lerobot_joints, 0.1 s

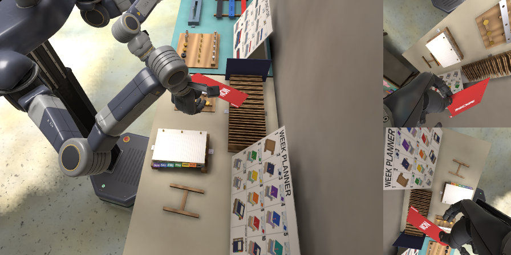R joints 25 89 -55 71 88 -103 152, 567 -59 391, 22 83 -52, -13 -50 -86, 29, tips 15 25 124, 23 69 126, 6 69 125, -10 40 66, -21 39 59. L joints 20 107 -84 112 66 -82 -59, 484 15 362, 95 14 -27, 18 47 86, 0, tips 14 -42 124, 22 -53 125, 8 -52 125, -10 -43 56, -22 -42 51. Torso joints 628. Base. Camera 694 -528 956, -19 52 -84, 96 28 -5
{"right_j1.pos": 25.0, "right_j2.pos": 89.1, "right_j3.pos": -55.2, "right_j4.pos": 71.4, "right_j5.pos": 88.5, "right_j6.pos": -103.4, "right_j7.pos": 151.7, "right_grip.pos": 30, "right_thumb_x.pos": 15.2, "right_thumb_y.pos": 24.7, "right_thumb_z.pos": 124.2, "right_index_x.pos": 23.3, "right_index_y.pos": 68.5, "right_index_z.pos": 125.7, "right_middle_x.pos": 6.1, "right_middle_y.pos": 68.7, "right_middle_z.pos": 125.4, "right_ring_x.pos": -9.8, "right_ring_y.pos": 39.9, "right_ring_z.pos": 65.8, "right_little_x.pos": -21.3, "right_little_y.pos": 39.3, "right_little_z.pos": 59.4, "left_j1.pos": 19.7, "left_j2.pos": 107.0, "left_j3.pos": -83.6, "left_j4.pos": 112.2, "left_j5.pos": 66.0, "left_j6.pos": -81.7, "left_j7.pos": -59.0, "left_grip.pos": 0, "left_thumb_x.pos": 14.4, "left_thumb_y.pos": -41.7, "left_thumb_z.pos": 124.0, "left_index_x.pos": 22.4, "left_index_y.pos": -52.7, "left_index_z.pos": 124.8, "left_middle_x.pos": 8.2, "left_middle_y.pos": -52.2, "left_middle_z.pos": 125.2, "left_ring_x.pos": -9.7, "left_ring_y.pos": -42.9, "left_ring_z.pos": 56.0, "left_little_x.pos": -21.9, "left_little_y.pos": -41.9, "left_little_z.pos": 50.8, "t1.pos": 628.1, "forward.pos": 0.0, "left.pos": 0.0, "turn_left.pos": 0.0}

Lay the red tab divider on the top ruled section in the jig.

{"right_j1.pos": 25.0, "right_j2.pos": 89.1, "right_j3.pos": -55.2, "right_j4.pos": 71.3, "right_j5.pos": 88.4, "right_j6.pos": -103.4, "right_j7.pos": 151.7, "right_grip.pos": 30, "right_thumb_x.pos": 15.3, "right_thumb_y.pos": 24.8, "right_thumb_z.pos": 124.3, "right_index_x.pos": 23.3, "right_index_y.pos": 68.0, "right_index_z.pos": 125.3, "right_middle_x.pos": 6.3, "right_middle_y.pos": 69.5, "right_middle_z.pos": 124.8, "right_ring_x.pos": -9.8, "right_ring_y.pos": 40.2, "right_ring_z.pos": 65.1, "right_little_x.pos": -20.9, "right_little_y.pos": 38.6, "right_little_z.pos": 58.6, "left_j1.pos": 19.7, "left_j2.pos": 107.0, "left_j3.pos": -83.6, "left_j4.pos": 112.3, "left_j5.pos": 65.9, "left_j6.pos": -81.7, "left_j7.pos": -59.0, "left_grip.pos": 0, "left_thumb_x.pos": 16.4, "left_thumb_y.pos": -68.7, "left_thumb_z.pos": 111.1, "left_index_x.pos": 21.0, "left_index_y.pos": -41.7, "left_index_z.pos": 119.8, "left_middle_x.pos": 4.5, "left_middle_y.pos": -39.2, "left_middle_z.pos": 118.1, "left_ring_x.pos": -9.9, "left_ring_y.pos": -42.3, "left_ring_z.pos": 55.8, "left_little_x.pos": -21.4, "left_little_y.pos": -41.5, "left_little_z.pos": 51.1, "t1.pos": 628.1, "forward.pos": 0.0, "left.pos": 0.1, "turn_left.pos": 0.0}
